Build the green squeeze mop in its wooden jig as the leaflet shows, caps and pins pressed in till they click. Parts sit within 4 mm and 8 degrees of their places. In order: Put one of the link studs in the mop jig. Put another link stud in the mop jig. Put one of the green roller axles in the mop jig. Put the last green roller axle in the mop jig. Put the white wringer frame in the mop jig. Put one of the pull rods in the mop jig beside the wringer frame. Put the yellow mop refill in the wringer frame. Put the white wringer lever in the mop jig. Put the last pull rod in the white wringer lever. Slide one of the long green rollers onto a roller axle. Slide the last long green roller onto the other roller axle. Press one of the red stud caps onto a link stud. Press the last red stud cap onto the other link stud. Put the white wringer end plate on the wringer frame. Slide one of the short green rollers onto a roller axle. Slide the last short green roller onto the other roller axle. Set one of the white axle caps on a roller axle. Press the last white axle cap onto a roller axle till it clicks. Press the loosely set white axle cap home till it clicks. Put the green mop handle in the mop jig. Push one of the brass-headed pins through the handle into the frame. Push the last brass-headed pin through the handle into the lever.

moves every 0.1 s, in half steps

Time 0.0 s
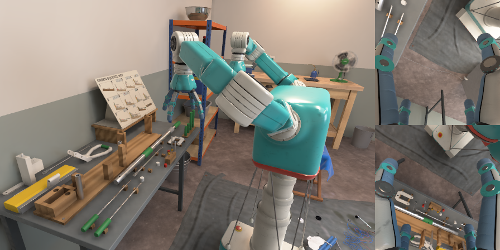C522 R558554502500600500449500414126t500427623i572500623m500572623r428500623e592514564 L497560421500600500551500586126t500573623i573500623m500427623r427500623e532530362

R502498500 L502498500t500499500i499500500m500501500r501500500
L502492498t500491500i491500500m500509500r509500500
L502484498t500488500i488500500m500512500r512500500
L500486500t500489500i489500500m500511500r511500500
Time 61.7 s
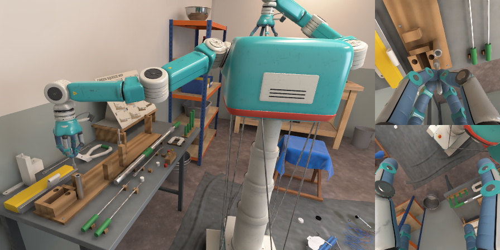C522 R596502543500600500400500509126t500427623i572500623m500572623r428500623e660481546 L407598409506600493598495520001t500507622i506500623m500493623r491500623e474539424

L501510496i490501494m498511494r512501493
L501510496i490501494m498511494r512501493
L501510496i490501494m498511494r512501493
L500510498500500498500i490501494m498511494r512501493
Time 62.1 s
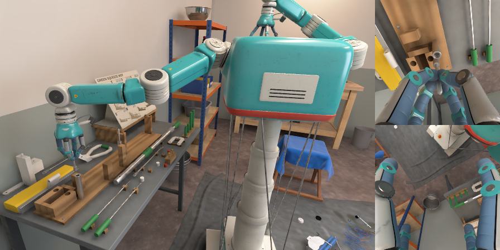C522 R596502543500600500400500509126t500427623i572500623m500572623r428500623e660481546 L407600409506600493598495520001t500507622i506500623m500493623r491500623e474540424

L498510498i490501494m498511494r512501493
L498510498i490501494m498511494r512501493
L501510496i490501494m498511494r512501493
L501510496i490501494m498511494r512501493
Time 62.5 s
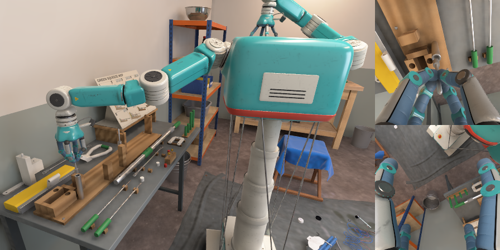C522 R596502543500600500400500509126t500427623i572500623m500572623r428500623e660481546 L408602409507600493598495520001t500507622i506500623m500493623r491500623e474541425

L499510496500500498500i490501494m498511494r512501493
L498512498i490501494m498511494r512501493
L498510498i490501494m498511494r512501493
L499510496t499493496i490501494m498511494r512501493
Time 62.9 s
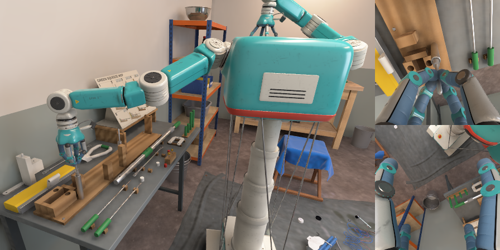C522 R596502543500600500400500509126t500427623i572500623m500572623r428500623e660481546 L408605409508599493598494520001t500507622i506500623m500493623r491500623e473542426

L499510496t499493496i490501494m498511494r512501493
L496512497t499493496i490501494m498510494r512501493
L496512497t499493496i490501494m498510494r512501493
L496510497t499493496i490501494m498510494r512501493
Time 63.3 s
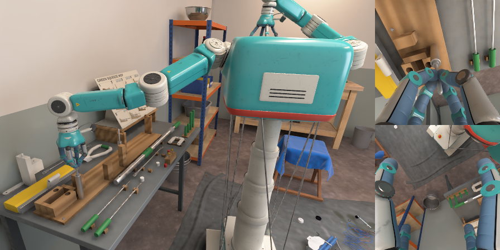C522 R596502543500600500400500509126t500427623i572500623m500572623r428500623e660481546 L408607409508599494598494520001t500507622i506500623m500493623r491500623e473543427

Lt499493496i490501494m498510494r512501493
Lt499493496i490501494m498510494r512501493
Lt499493496i490501494m498510494r512501493
Lt499493496i490501494m498510494r512501493
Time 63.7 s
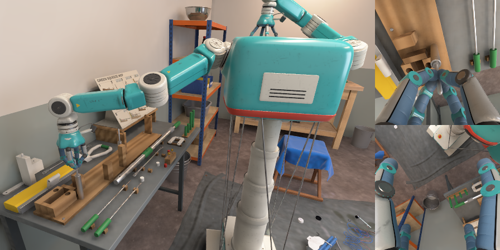C522 R596502543500600500400500509126t500427623i572500623m500572623r428500623e660481546 L408608409508599493598494520001t500507622i506500623m500493623r491500623e473543427

Lt499494497i492501496m498508496r510501495
Lt500498499i497500498m499503498r504500498
Lt500501500i501500500m500499500r499500500
Lt500502500i502500500m500498500r498500500
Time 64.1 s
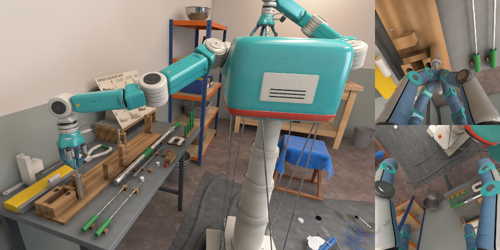C522 R596502543500600500400500509126t500427623i572500623m500572623r428500623e660481546 L408608409508599493598494520003t500508623i507500623m500492623r490500623e473543427

Lt500503500i503500500m500497500r497500500
Lt500504500i504500500m500496500r496500500
Lt500511500i513500500m500490500r489500500
Lm500490500r492500500
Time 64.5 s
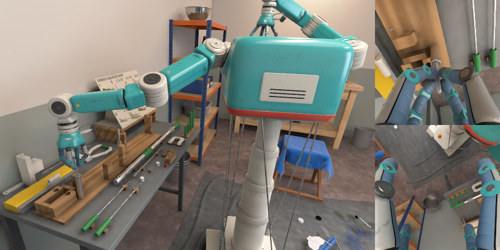C522 R596502543500600500400500509126t500427623i572500623m500572623r428500623e660481546 L408608409508599493598494520012t500513623i511500623m500487623r486500623e473543427

hold
Lr497500500
hold
hold
